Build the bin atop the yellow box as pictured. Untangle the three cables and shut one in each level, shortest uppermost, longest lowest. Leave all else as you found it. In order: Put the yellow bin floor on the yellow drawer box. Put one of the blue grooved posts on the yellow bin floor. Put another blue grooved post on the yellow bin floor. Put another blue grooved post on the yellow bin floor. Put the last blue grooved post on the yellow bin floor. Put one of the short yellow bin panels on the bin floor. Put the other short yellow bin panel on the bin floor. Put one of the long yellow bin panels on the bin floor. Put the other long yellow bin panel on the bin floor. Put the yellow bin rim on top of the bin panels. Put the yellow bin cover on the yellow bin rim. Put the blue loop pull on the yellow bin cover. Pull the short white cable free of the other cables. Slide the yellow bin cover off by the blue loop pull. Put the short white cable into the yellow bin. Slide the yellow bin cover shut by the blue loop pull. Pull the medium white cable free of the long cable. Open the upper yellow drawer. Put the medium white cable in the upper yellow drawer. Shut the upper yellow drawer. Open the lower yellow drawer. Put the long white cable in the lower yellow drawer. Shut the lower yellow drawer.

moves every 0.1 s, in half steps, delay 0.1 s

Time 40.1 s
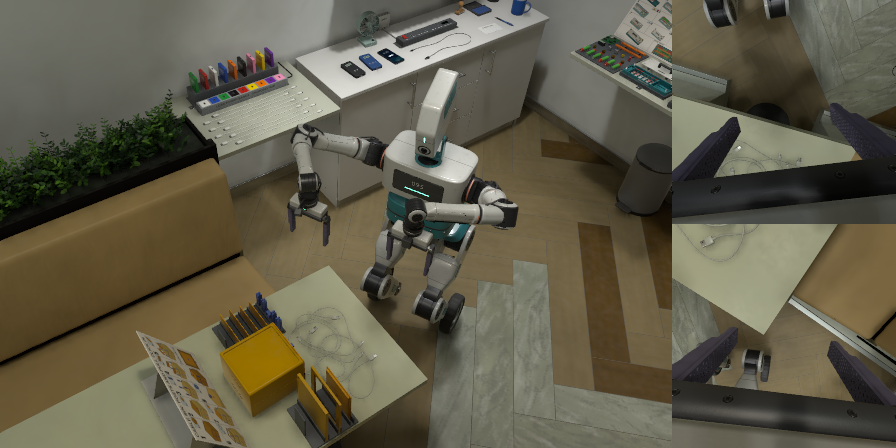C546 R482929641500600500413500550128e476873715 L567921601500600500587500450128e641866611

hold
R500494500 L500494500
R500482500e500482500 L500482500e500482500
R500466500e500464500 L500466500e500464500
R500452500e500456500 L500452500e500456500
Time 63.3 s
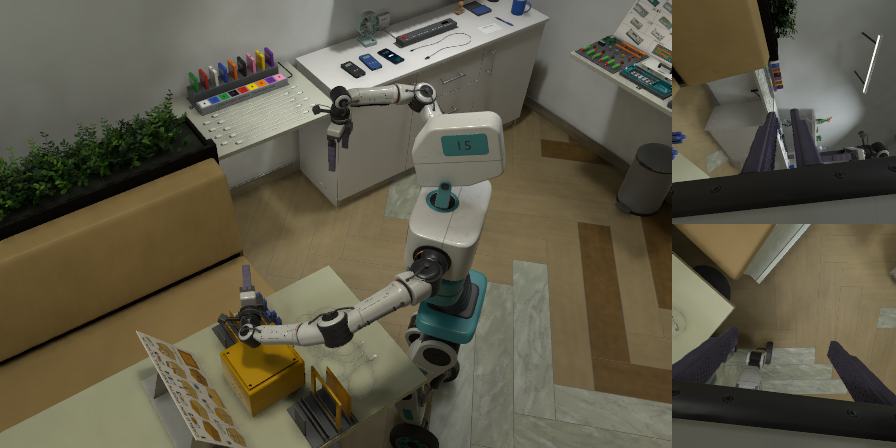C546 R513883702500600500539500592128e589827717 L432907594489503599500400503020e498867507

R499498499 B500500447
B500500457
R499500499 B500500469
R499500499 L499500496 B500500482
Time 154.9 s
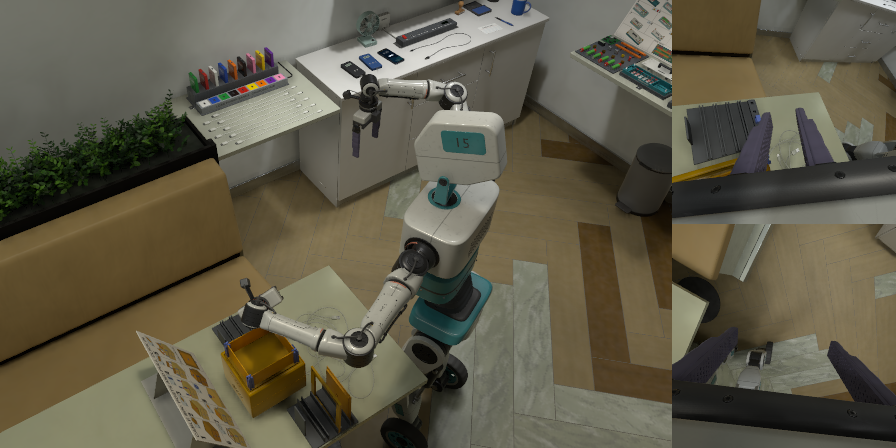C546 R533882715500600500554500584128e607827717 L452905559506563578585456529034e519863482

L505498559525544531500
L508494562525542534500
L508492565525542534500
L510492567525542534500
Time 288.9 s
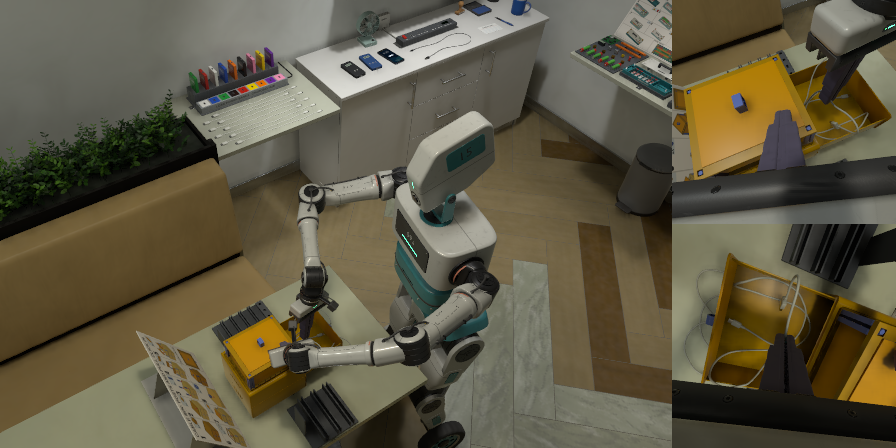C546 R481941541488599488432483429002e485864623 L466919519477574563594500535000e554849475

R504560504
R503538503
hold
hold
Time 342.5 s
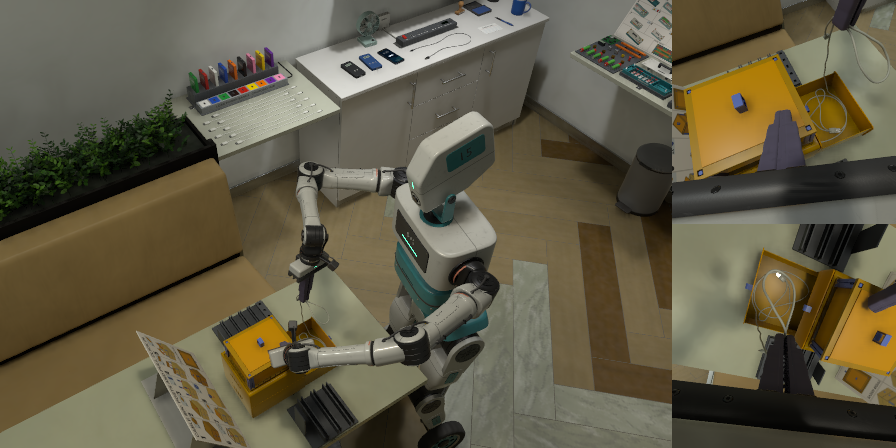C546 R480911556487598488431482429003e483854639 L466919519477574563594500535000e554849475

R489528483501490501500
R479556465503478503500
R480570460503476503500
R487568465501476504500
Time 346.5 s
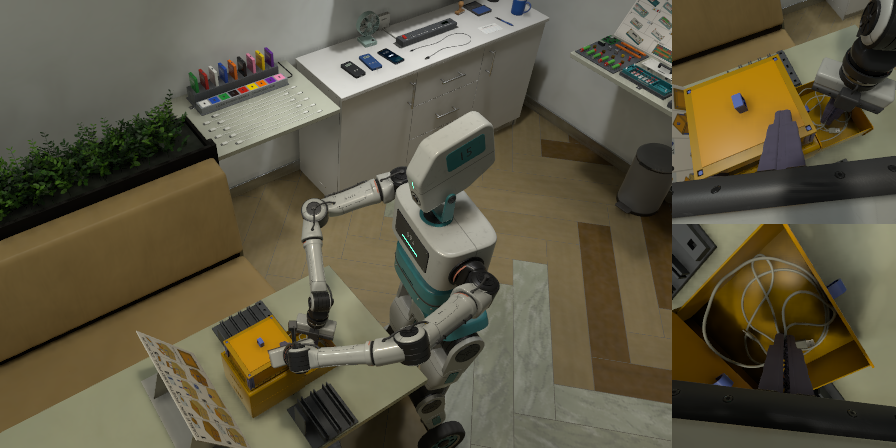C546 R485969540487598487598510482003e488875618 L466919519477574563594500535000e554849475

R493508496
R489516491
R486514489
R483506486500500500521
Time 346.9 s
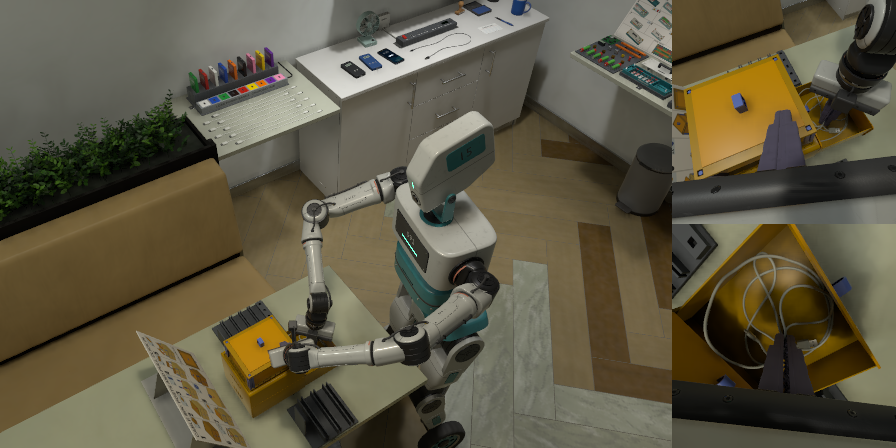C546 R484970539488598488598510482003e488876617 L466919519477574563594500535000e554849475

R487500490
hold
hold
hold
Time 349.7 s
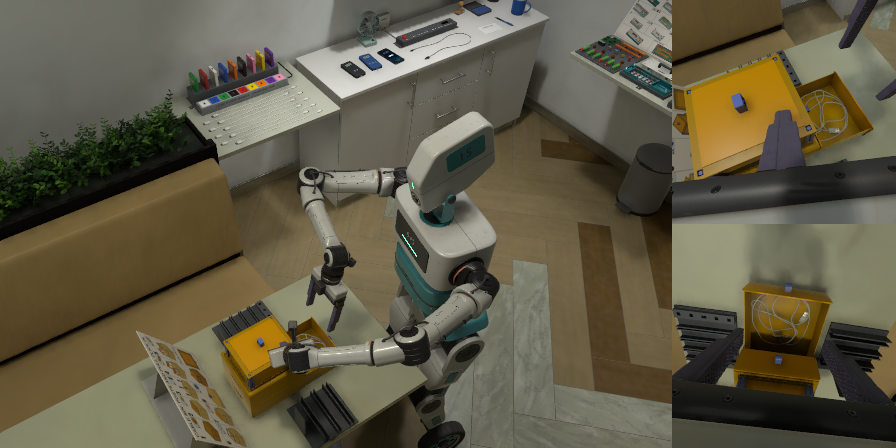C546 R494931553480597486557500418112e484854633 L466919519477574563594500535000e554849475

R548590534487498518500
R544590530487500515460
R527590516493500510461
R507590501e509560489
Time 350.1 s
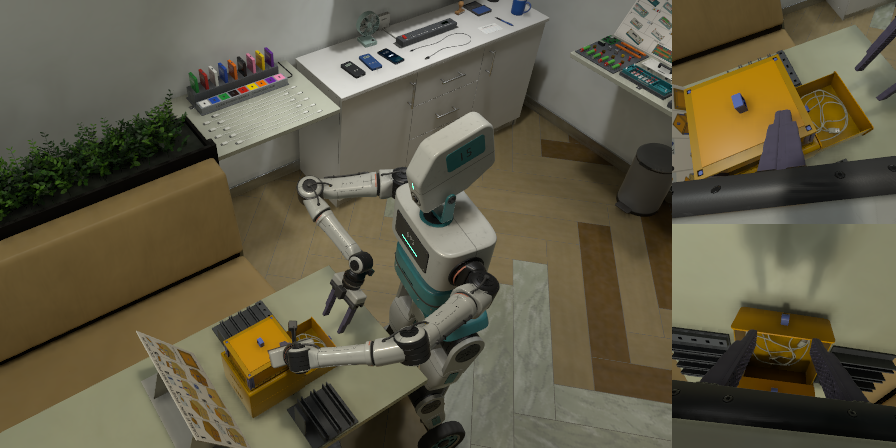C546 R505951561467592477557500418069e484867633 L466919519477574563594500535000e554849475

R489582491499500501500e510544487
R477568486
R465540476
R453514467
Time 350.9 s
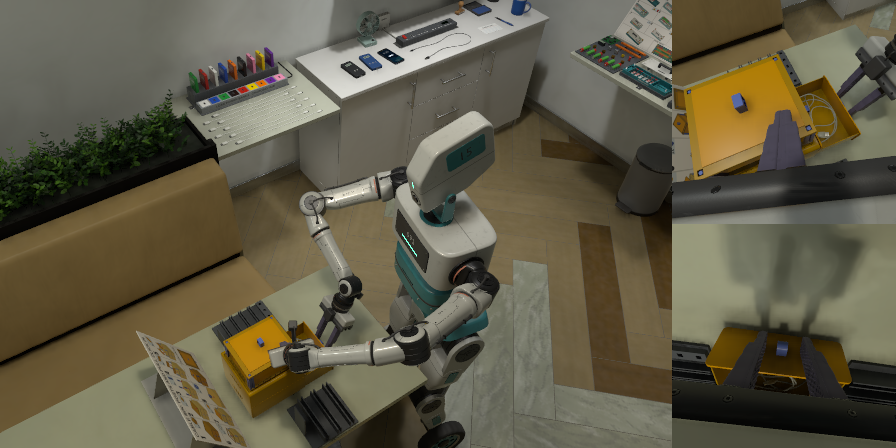C546 R492970551465591476557500418048e486876628 L466919519477574563594500535000e554849475

R434498453
R438500457
R452500466
R466500477e503496483
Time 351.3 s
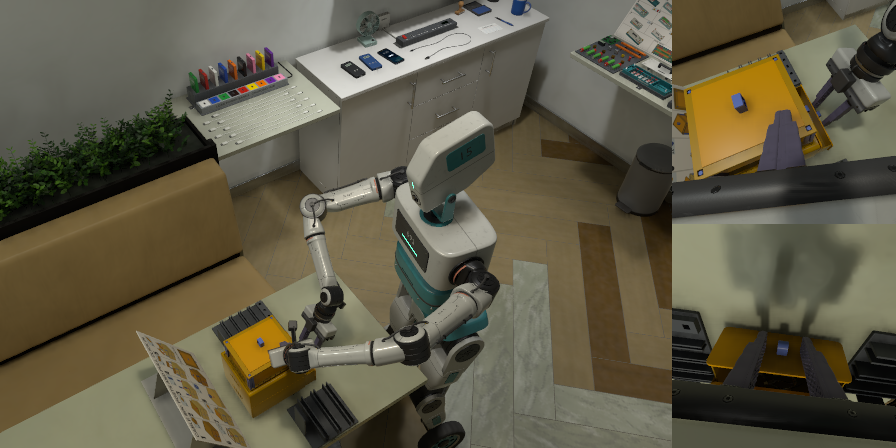C546 R478970541465591476557500418048e487876623 L466919519477574563594500535000e554849475

R479500484
R483500489
R489500491
R492502494
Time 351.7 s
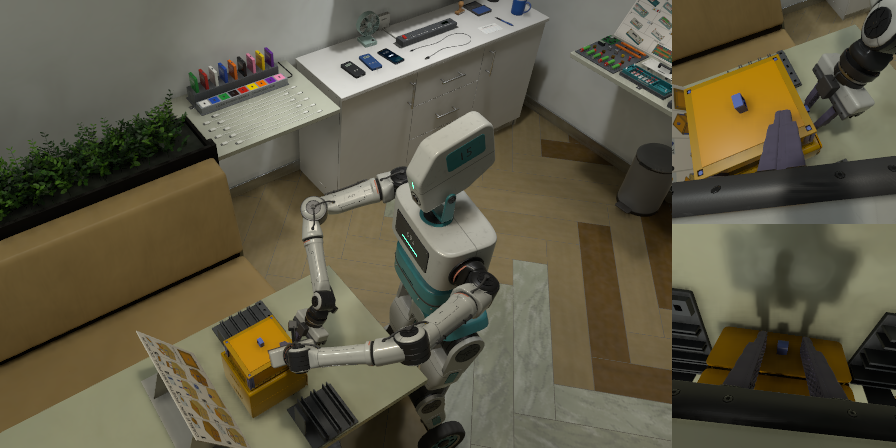C546 R472970537465591476557500418048e487875620 L466919519477574563594500535000e554849475

hold
R501498501 L500502500
R523480514 L500486500
R542460531500500500540 L504468496500500500540
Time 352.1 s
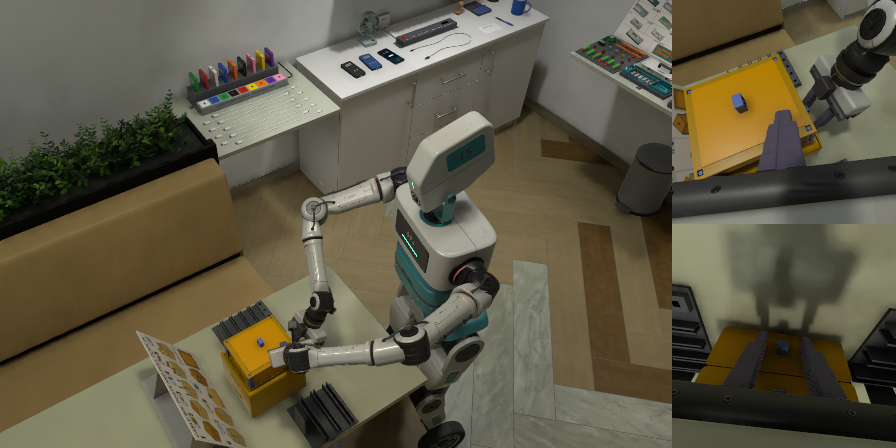C546 R471970537465590475557500418048e487875620 L466919519477574563594500535000e554849475

R546440541501500499540 L523452480500500500540
R542426543501500499540e487448535 L547450462500500500540
R539414543503502497540 L561454445500500500540
R535408544503502497540 L570454439500500500540
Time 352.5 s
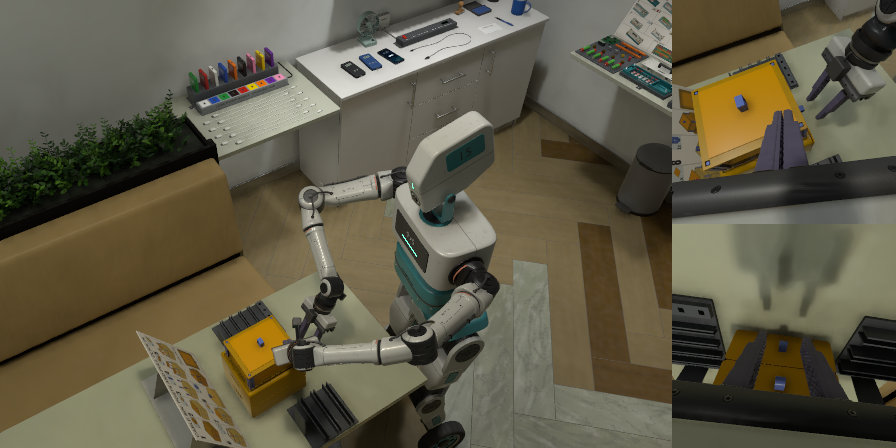C546 R480958545465591475558500418058e484867628 L471911515477574563594500535012e560844471

R534406545503502497540 L572454440500500500540
R534406545503502497540e500438540 L567458445500500500540e565478469
R534404543 L543476466501502499540
R531412540503500497500 L514492489501502499536
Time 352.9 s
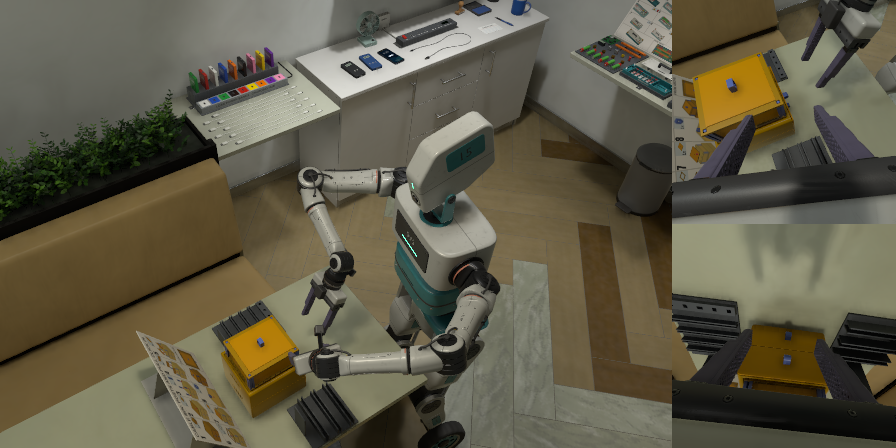C546 R489935555466591477556500417109e484851639 L487900501476574563594501535103e578838461

R518446527
R506482511
hold
hold
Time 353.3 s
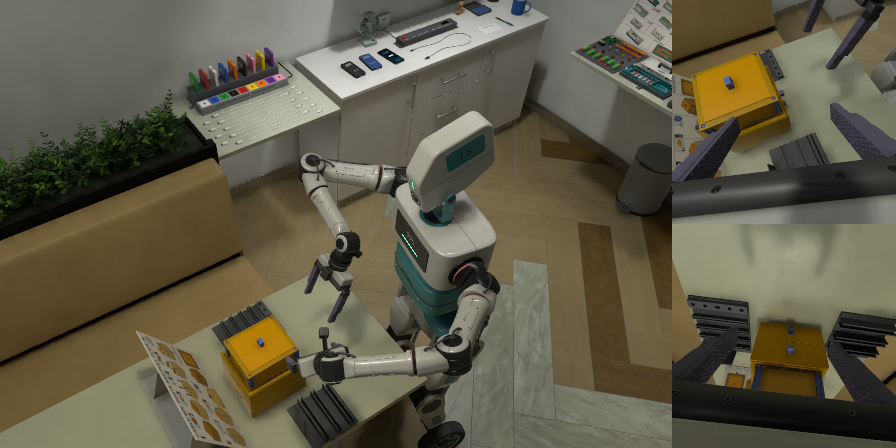C546 R492925560467592477557500417128e484848642 L487900500477574563594500535128e577838461

hold
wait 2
R501500499
hold
hold
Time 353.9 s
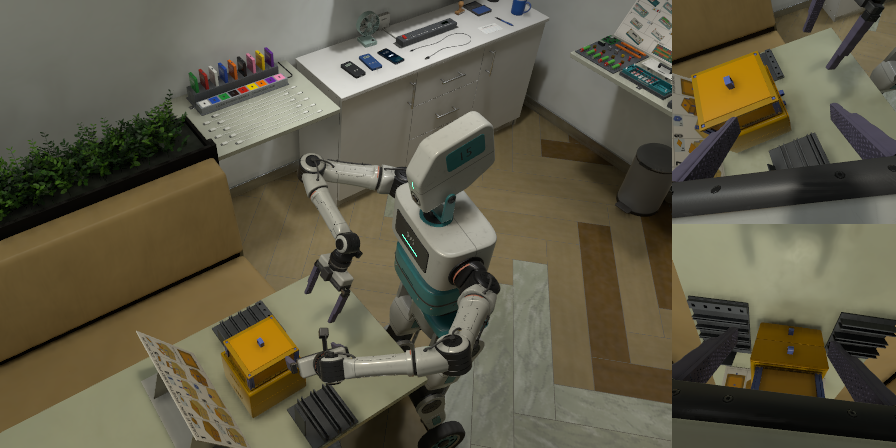C546 R492925560468592478556500417128e484848642 L487900500477574563594500535128e577838461

hold
hold
hold
hold
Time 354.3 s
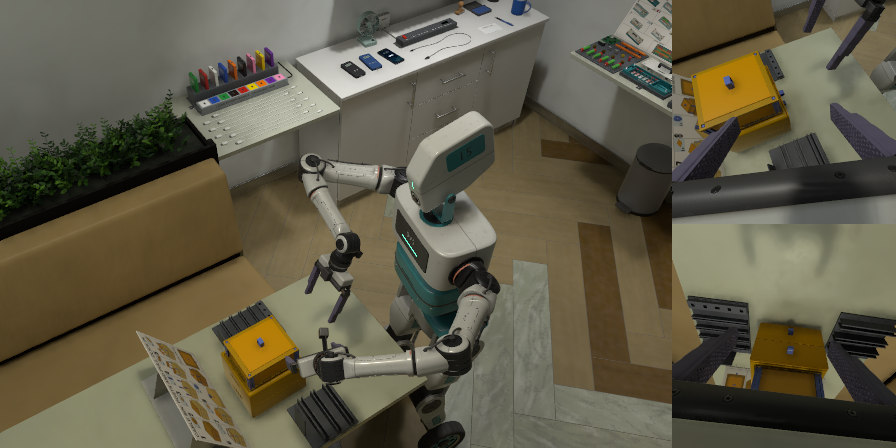C546 R492925560468592478556500417128e484848642 L487900500477574563594500535128e577838461

hold
hold
hold
hold
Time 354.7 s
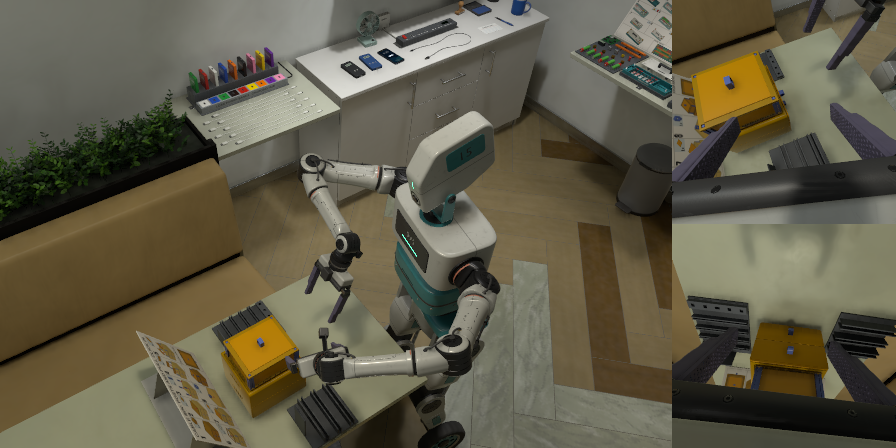C546 R492925560468592478556500417128e484848642 L487900500477574563594500535128e577838461

done
